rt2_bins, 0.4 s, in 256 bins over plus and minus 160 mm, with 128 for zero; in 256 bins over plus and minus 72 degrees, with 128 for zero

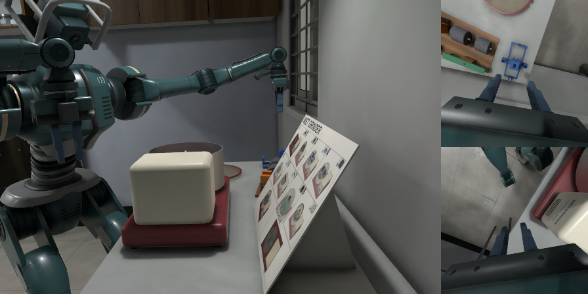R 324 -179 230, -1 1 -100, 26 97 1, 26. L 384 691 239, 1 -1 -100, -55 84 -1, 55. Base. Camera 994 -559 379, -58 79 -20, 81 58 -5

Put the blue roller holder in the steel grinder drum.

0 128 128 128 128 128 128 194 128 128 128 128 128 128 127 119 149 124
